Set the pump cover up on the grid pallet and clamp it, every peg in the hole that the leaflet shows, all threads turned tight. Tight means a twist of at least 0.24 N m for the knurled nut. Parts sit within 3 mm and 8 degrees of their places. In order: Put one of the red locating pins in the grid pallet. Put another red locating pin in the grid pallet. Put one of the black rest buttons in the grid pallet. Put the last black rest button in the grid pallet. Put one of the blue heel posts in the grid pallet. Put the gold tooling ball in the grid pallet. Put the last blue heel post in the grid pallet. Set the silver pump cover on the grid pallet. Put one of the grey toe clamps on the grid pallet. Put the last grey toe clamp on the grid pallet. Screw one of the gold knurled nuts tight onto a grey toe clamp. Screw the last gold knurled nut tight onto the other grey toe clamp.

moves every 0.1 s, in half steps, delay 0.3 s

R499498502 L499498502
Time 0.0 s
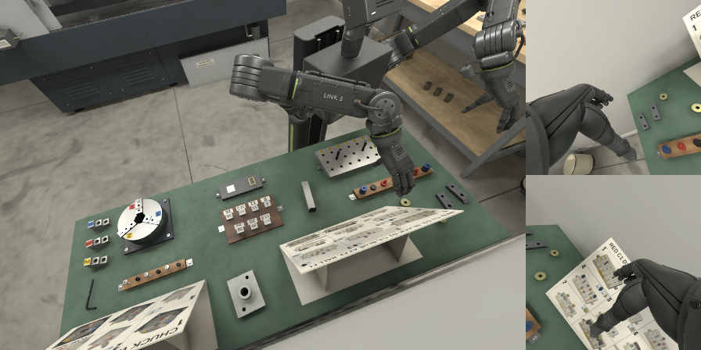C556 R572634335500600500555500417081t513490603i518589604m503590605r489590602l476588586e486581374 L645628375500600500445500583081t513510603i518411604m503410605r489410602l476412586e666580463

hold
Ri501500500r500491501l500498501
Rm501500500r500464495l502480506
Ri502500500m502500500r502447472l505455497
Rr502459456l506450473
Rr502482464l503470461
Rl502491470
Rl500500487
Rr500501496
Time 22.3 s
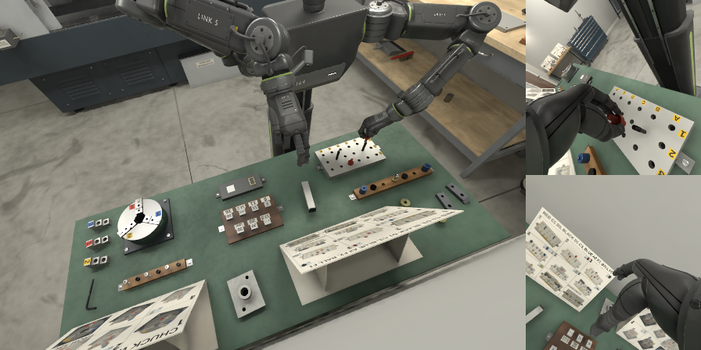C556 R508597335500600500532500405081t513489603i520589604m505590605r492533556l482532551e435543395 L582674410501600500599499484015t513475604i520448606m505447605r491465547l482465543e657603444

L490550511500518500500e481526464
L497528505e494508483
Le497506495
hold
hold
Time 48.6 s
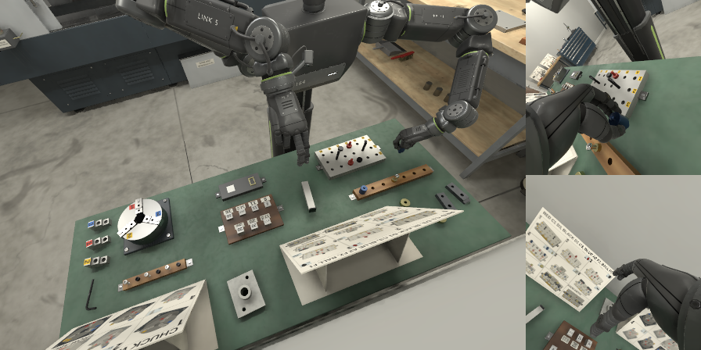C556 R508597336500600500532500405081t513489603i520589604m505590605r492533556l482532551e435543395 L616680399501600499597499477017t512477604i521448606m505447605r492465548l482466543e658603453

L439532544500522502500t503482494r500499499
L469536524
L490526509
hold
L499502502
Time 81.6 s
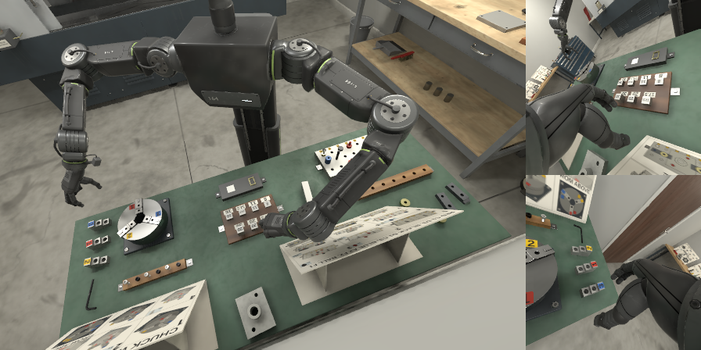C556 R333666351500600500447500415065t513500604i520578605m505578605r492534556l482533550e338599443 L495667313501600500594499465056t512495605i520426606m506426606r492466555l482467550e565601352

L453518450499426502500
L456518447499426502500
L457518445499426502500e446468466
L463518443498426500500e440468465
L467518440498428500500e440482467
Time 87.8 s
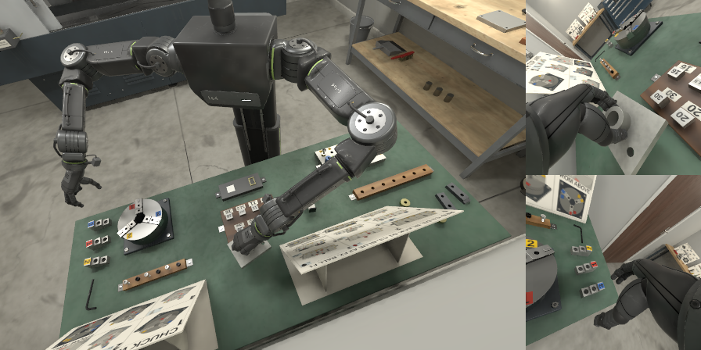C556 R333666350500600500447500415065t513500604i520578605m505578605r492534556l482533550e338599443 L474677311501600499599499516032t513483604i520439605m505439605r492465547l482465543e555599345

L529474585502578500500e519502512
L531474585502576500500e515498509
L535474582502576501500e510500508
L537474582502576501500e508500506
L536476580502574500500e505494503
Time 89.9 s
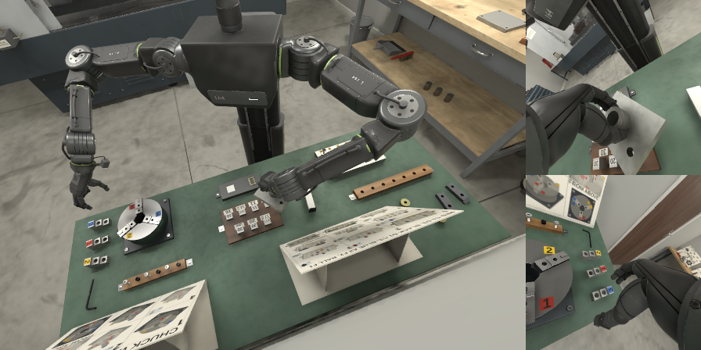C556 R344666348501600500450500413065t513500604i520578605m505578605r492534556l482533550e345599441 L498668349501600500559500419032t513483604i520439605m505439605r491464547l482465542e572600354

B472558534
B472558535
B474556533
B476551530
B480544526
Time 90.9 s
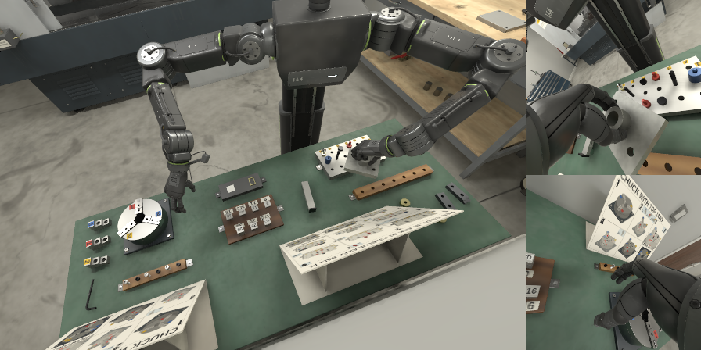C556 R427665341499600500471500404065t513500604i520578605m505578605r492534556l482533550e407599432 L577668377500600500575500434032t513483604i520439605m505439605r491464547l482465542e648600399

hold
hold
hold
hold
hold
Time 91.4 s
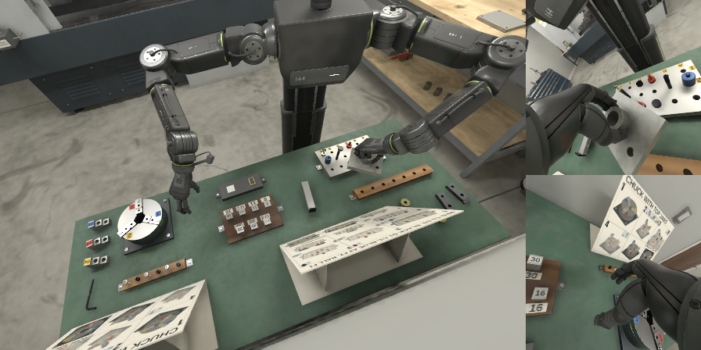C556 R427666341500600500471500404065t513500604i520578605m505578605r492534556l482533550e408599432 L577668377500600500576500435032t513483604i520439605m505439605r491464547l482465542e649600401

hold
hold
hold
hold
hold
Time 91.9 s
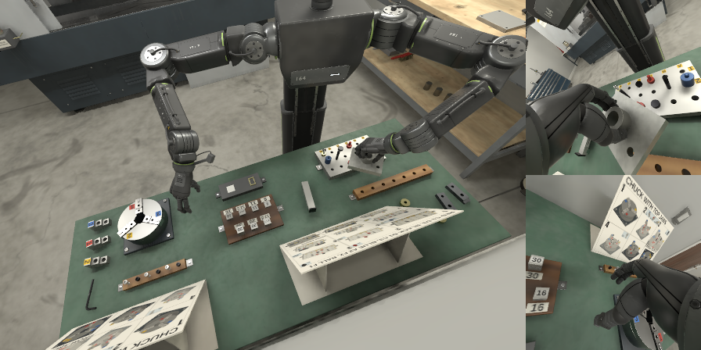C556 R428666341500600500471500404065t513500604i520578605m505578605r492534556l482533550e408599432 L577668377500600500576500435032t513483604i520439605m505439605r491464547l482465542e649600401

L500496516500512500500
L497496532500524500500
L494496551500542500500
L493496562500552500500
L491496570500560500500e480494476
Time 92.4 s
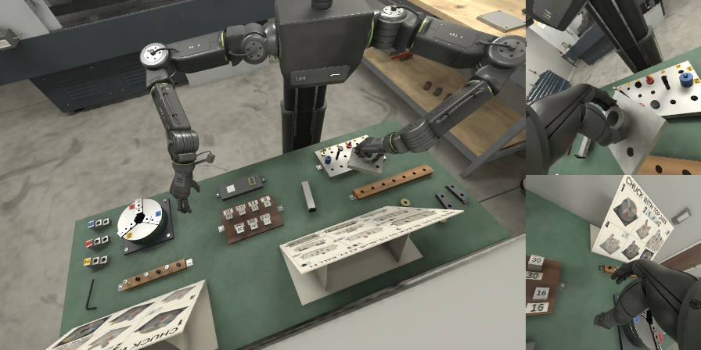C556 R428666341500600500471500404065t513500604i520578605m505578605r492534556l482533550e408599432 L577668378500600500573500432032t513483604i520439605m505439605r491464547l482465542e649600401

L492496574500562500500e471478468
L492498574500564500500e464472462
L492502574500564500500e458472457
L492512570502564500500e454484456
L494524561502558500500e451500459
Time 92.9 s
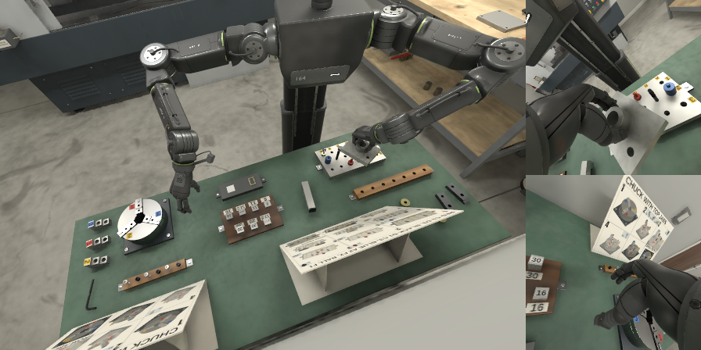C556 R428666341500600500471500404065t513500604i520578605m505578605r492534556l482533550e408599432 L575668393500600499536499407032t513483604i520439605m505439605r491464547l482465542e645598395

L497534540500542500500e461512468
L499538521e475520481
L502534510e485520491
L503528503
L503516503
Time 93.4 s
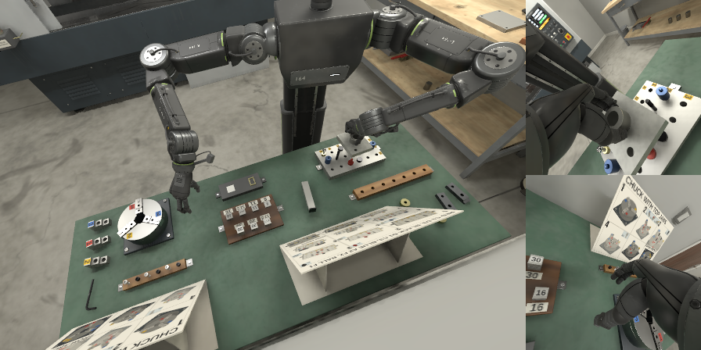C556 R427666341500600500471500404065t513500604i520578605m505578605r492534556l482533550e408599432 L574673404500600499500499400032t513483604i520439605m505439605r491464547l482465542e637597388

L500506502
hold
hold
hold
hold
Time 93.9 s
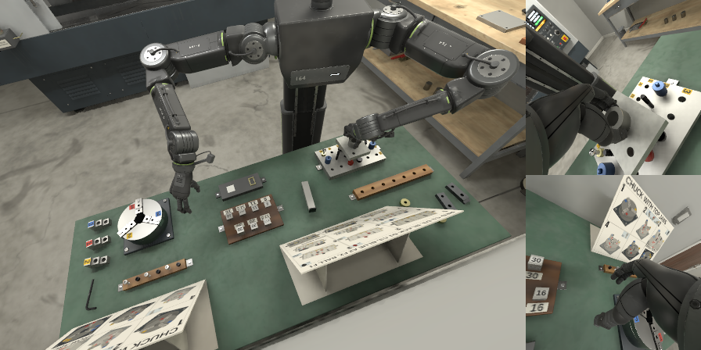C556 R428666341500600500471500404065t513500604i520578605m505578605r492534556l482533550e408599432 L574678404500600499499499400032t513483604i520439605m505439605r491464547l482465542e635600387

L502498501
L504500499
L504504499
L502508501
L502510501
L500510502
L500510502
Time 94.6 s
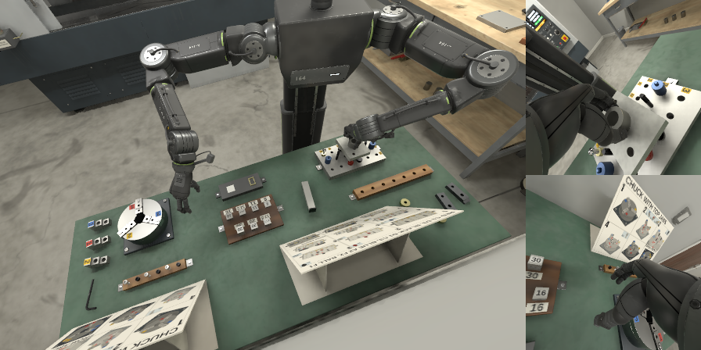C556 R428666341500600500471500404065t513500604i520578605m505578605r492534556l482533550e408599432 L574679404500600499499499400032t513483604i520439605m505439605r491464547l482465542e635600387

L501510504
L503510503
L502510501
L502510501
L500510502
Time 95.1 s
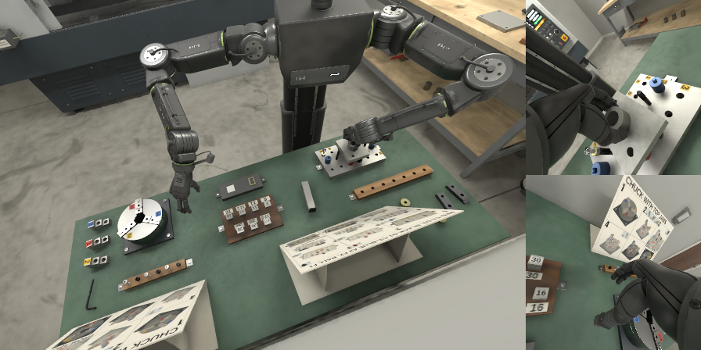C556 R428666341500600500471500404065t513500604i520578605m505578605r492534556l482533550e408599432 L574682404500600500499500400032t513483604i520439605m505439605r491464547l482465542e634603387

L500510502
L500510502
L501510504
L503510503
hold
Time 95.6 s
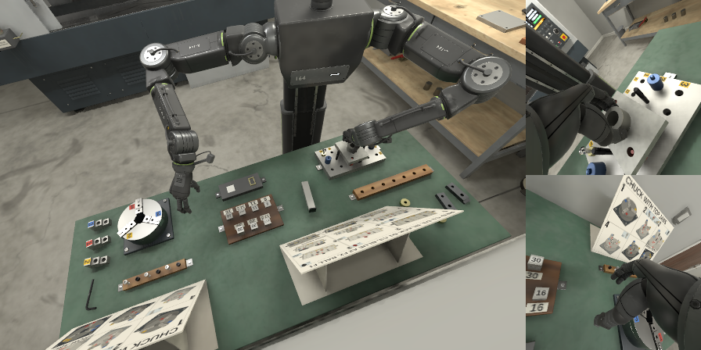C556 R428666341500600500471500404065t513500604i520578605m505578605r492534556l482533550e408599432 L574685404500600500499500400032t513483604i520439605m505439605r491464547l482465542e634604387

hold
hold
L500502502t501484497i499508499m500508498
L500500502t500499500i500500501m500501500
L502498501t500501500i500499500m500499500
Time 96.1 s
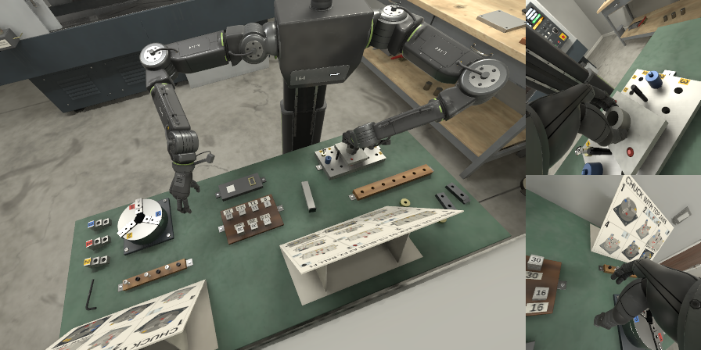C556 R427666341500600500471500404065t513500604i520578605m505578605r492534556l482533550e408599432 L574687404500600499499499400032t513483604i520439605m505439605r491464547l482465542e633606387

L502498501t500501500i500499500m500499500
L502498501t500501500i500498500m500498500
L500494502t500502500i500497500m500498500
L500478502t500508499i500492499m500492499r500501503l500501503
L506462501500496500500t500508500i500492500l500501502e514472505
L528446489500478500500r500501505l501502505e542460529
L555438472500458500500t500502500m500498500l500500503
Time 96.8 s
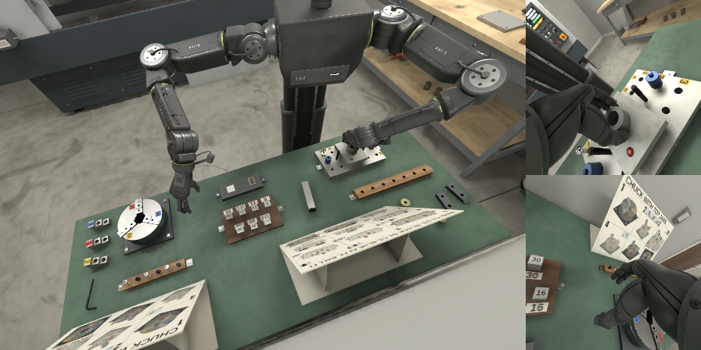C556 R427666341500600500471500404065t513500604i520578605m505578605r492534556l482533550e408599432 L574686404500600499499499400040t513487605i520435606m505435606r491464547l482465542e634605387

L584446457500444500500l500500503
L604462447500436500500r500500502
L616480443500434500500
L619488440500434500500r500500502l500500501e568492601
L619494438502434500500e551494588
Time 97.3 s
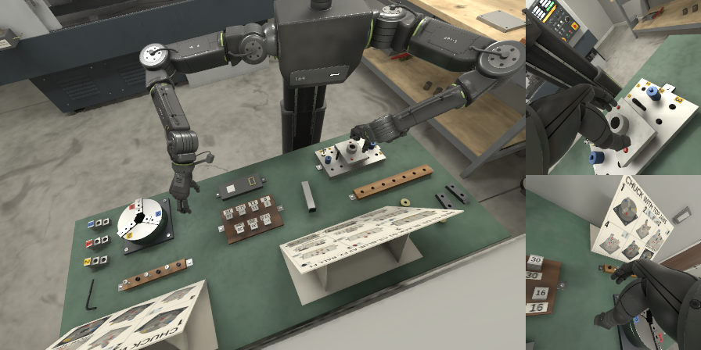C556 R427666341500600500471500404065t513500604i520578605m505578605r492534556l482533550e408599432 L583675398500600499523499403054t512494604i520428606m505428605r491465552l481466548e649597401

L619498438500434500500e539498575
L619500438500434498500r500501501
L619500440500434498500
L619500440500434498500
L619502440500432498500
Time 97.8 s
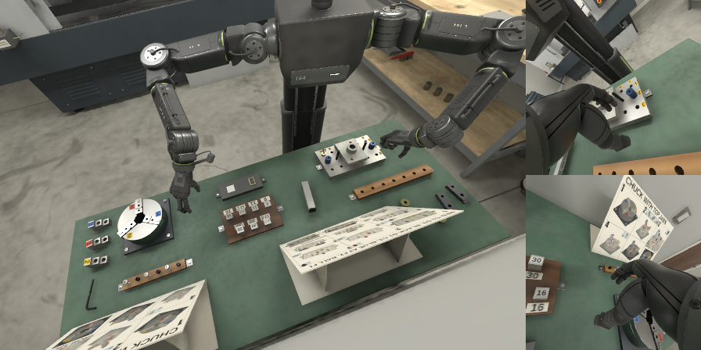C556 R428666341500600500471500404065t513500604i520578605m505578605r492534556l482533550e408599432 L606673386499600500563501422054t512494604i520427606m505428605r491465555l481466549e660596417

L619504438500432498500
L619506438500432498500
L619514438500434498500e496504484
L615526441500434498500
L609544442499434496500
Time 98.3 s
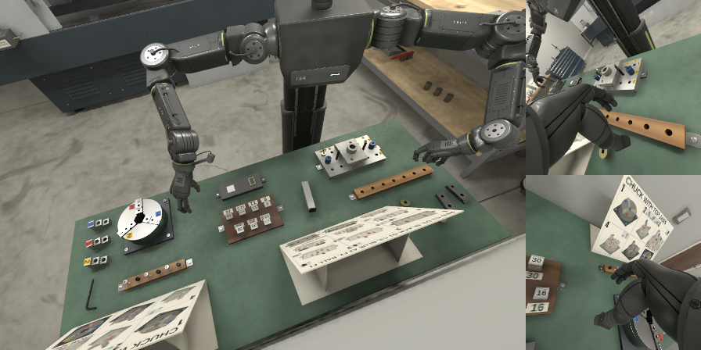C556 R428666341500600500471500404065t513500604i520578605m505578605r492534556l482533550e408599432 L631673373499600500593501463054t512494604i520427606m505428605r491466555l481466549e663597426

L599562449499434496500
L577582460499436496500e482558478
L552592477499442496500e486568485
L529580491499458496500e489560499
L514556499498476499500
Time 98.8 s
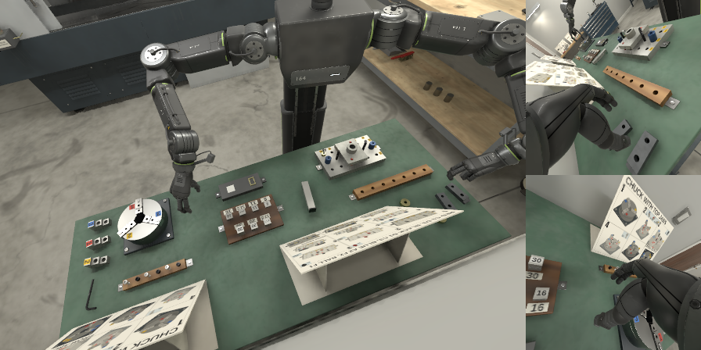C556 R428666341500600500471500404065t513500604i520578605m505578605r492534556l482533550e408599432 L655680360499600501599501511054t512494604i520427606m505428605r491466555l481466549e661601421

L504530501
L500514502
hold
hold
hold
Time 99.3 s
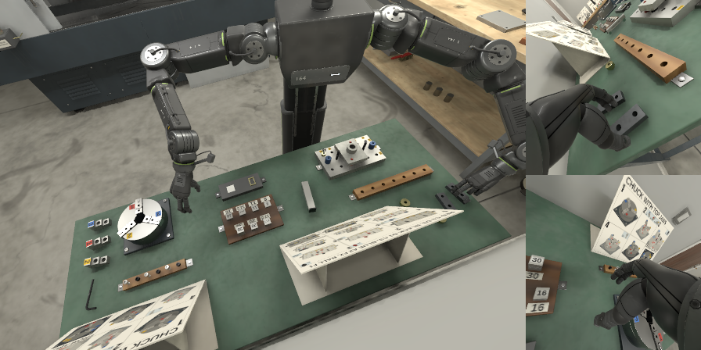C556 R428666341500600500471500404065t513500604i520578605m505578605r492534556l482533550e408599432 L662694356500600500592500539054t512494604i520427606m505428605r491466555l481466549e659612419

hold
hold
L499498502
L496498501
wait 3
L500508502500496500500t500496500i499502500m500503500l501501501
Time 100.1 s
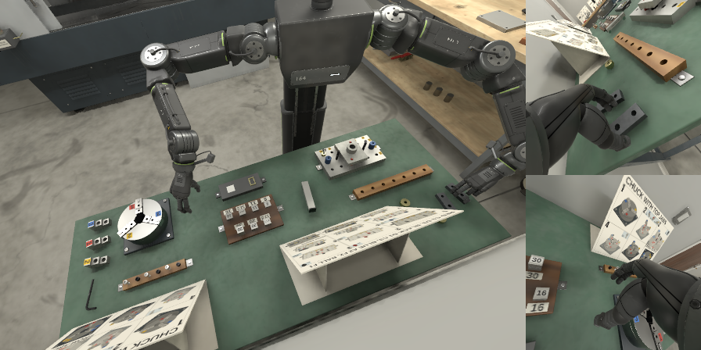C556 R428666341500600500471500404065t513500604i520578605m505578605r492534556l482533550e408599432 L662695356500600500592500539054t512494604i520427606m505428605r491466555l481466549e659612419

L502518501500494500500t500494500i499504500m500505500
L502526501500494500500i500504500m500505500
L500526502t500495500i500504500m500505500
L500518502t500496500i500504500m500505500
Lt500496500i500505500m500505500
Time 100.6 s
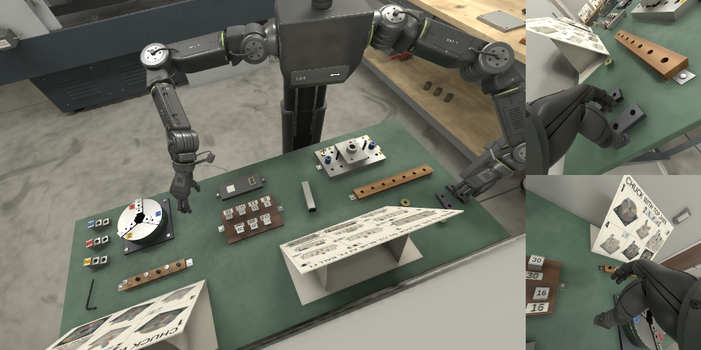C556 R428666341500600500471500404065t513500604i520578605m505578605r492534556l482533550e408599432 L662698356500600500591500541045t513489604i520431606m505432605r491467555l482467550e658614418

Lt500496500i500505500m500505500
L499500502i500506500m500505500
Lt500496500i500506500m500505500
Li500506500m500505500
Lt500496500i500506500m500499500
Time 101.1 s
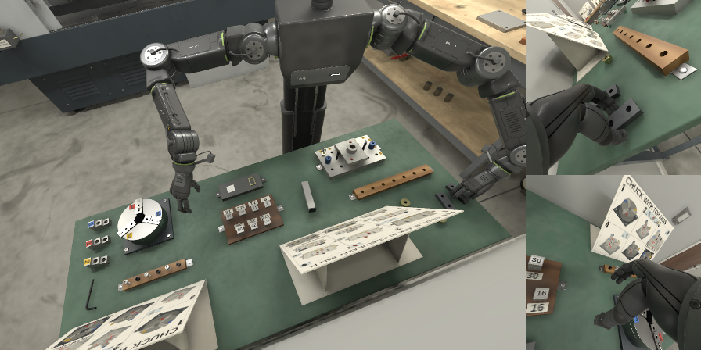C556 R428666341500600500471500404065t513500604i520578605m505578605r492534556l482533550e408599432 L662700356500600500591500542033t513484604i520437606m505439605r491467555l482467550e657615418

Lt500496500i500507500m500499500
Lt500494499i500504499m500504499
Lt501486496i499508497m500509497r500500498l500500498
Lt502479494i498511496m499511496l501500498
L500496502t502480494m499509497r500500497l501500498
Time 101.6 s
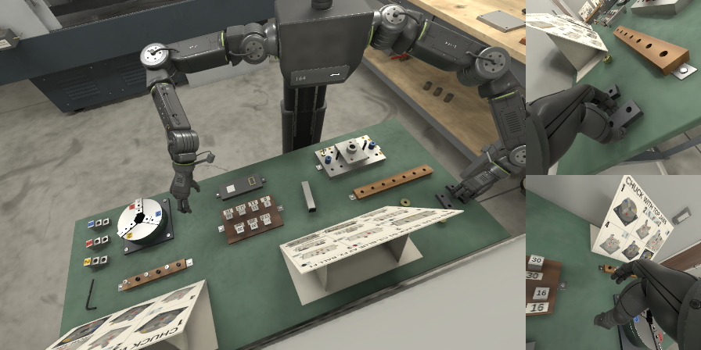C556 R428666341500600500471500404065t513500604i520578605m505578605r492534556l482533550e408599432 L662700356500600500591500542026t513481605i520444606m505441605r491467555l482467550e657615418

L499484502t502479494i498512497m499510497l501500498
L495470505500502500500m500510497r500500498
L474458521500518500500r500500498l500500498
L448450542500536500500
L426450559500552500500i499511496r500500498l500500498
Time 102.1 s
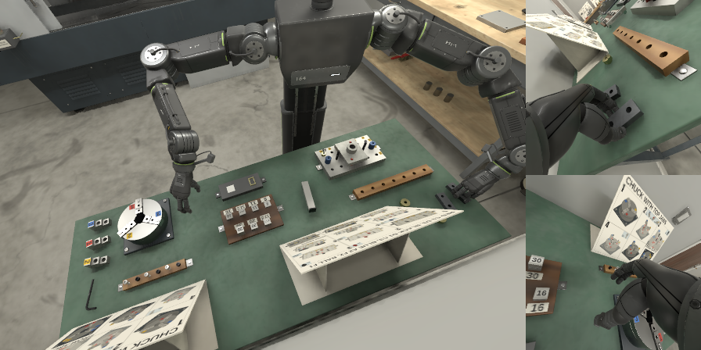C556 R428666341500600500471500404065t513500604i520578605m505578605r492534556l482533550e408599432 L662699356500600500591500542023t513480604i520444606m505444605r491467552l483467547e657615418

L412454569500560500500
L405458573500564500500r500499498l500499498
L403462573500566502500
L403464573500566502500
L403466573500566502500t502478493r500499499l500499499
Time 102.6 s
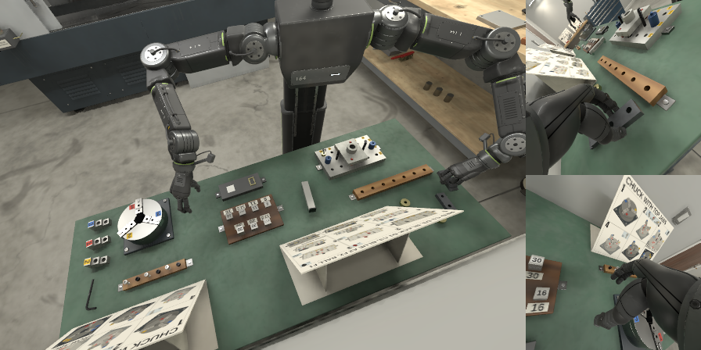C556 R428666341500600500471500404065t513500604i520578605m505578605r492534556l482533550e408599432 L649690366501600500599499512023t513480604i520445605m505445605r492467550l482467544e662607426

L403468575500566502500
L404468577502566501500
L403468575502566501500
L401468576502566501500r500499499e498492482
L401468576502564501500
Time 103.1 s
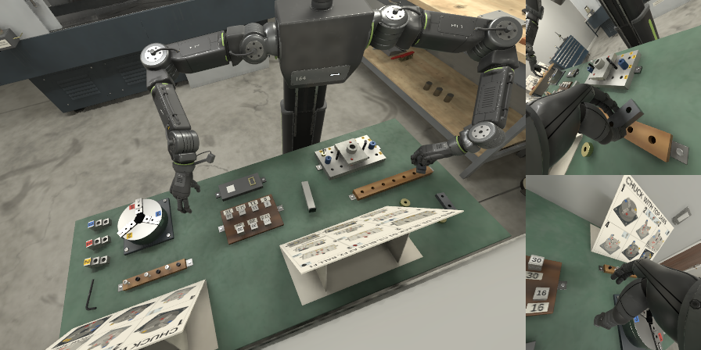C556 R428666341500600500471500404065t513500604i520578605m505578605r492534556l482533550e408599432 L628683382501600499593499463023t513480604i520445605m505444605r492465548l482465543e664603433

L401470576502564501500
L402472578502564501500
L404476577500564502500
L412490571500560502500e468504419
L424506560500552502500e462506415
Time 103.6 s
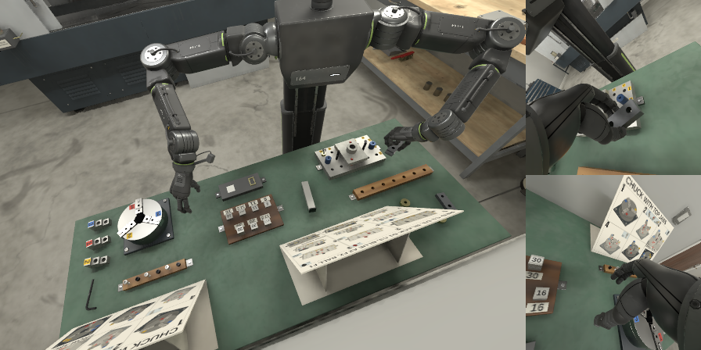C556 R428666341500600500471500404065t513500604i520578605m505578605r492534556l482533550e408599432 L605676399501600499561499421023t513480604i520445605m505444605r492464547l482465543e663603428

L452520539502534501500e467508432
L477526522e481512464
L494520510
L501510506500502500500
hold
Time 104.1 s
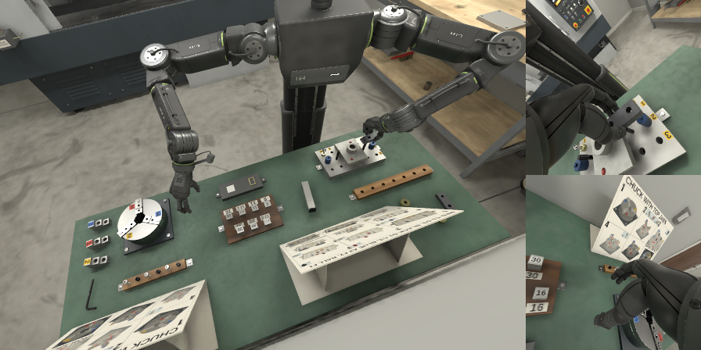C556 R427666341500600500471500404065t513500604i520578605m505578605r492534556l482533550e408599432 L591677410500600500533500405023t513480604i520445605m505444605r492464547l482465543e658604415

hold
hold
hold
L500500500
L502504500500502500500
L502506501
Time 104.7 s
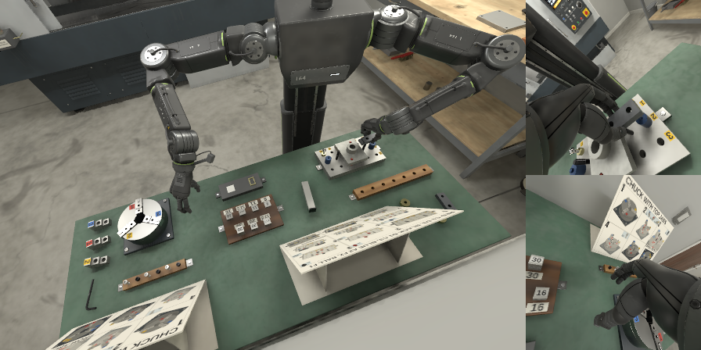C556 R428666341500600500471500404065t513500604i520578605m505578605r492534556l482533550e408599432 L591679410500600500531500405023t513480604i520445605m505444605r492464547l482465543e657605413

L500506502
L500506502
L500506502
L500508502
L500510502
